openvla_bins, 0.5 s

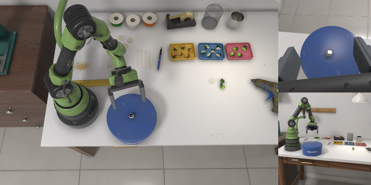R -36 29 775, 22 95 24, -96 25 -9, 94. Camera 1689, 0 -37 -93

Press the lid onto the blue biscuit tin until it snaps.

done
